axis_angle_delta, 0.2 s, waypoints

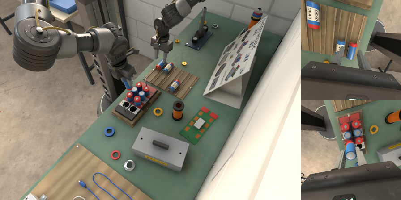R 365 -199 992, -2 15 -99, 98 17 0, 31. L 300 85 890, 1 -12 -99, -99 -16 0, 41. Base. Camera 894 -529 1708, -43 38 -82, 70 71 -4

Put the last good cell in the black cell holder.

right position: -0.2 -2.8 -2.5; rotation: -0.99 -0.14 0.00 7.6; gripper: 0.0
left position: -1.0 1.1 -1.4; rotation: 0.99 0.13 0.00 5.8
base: 0.0 0.0 0.0
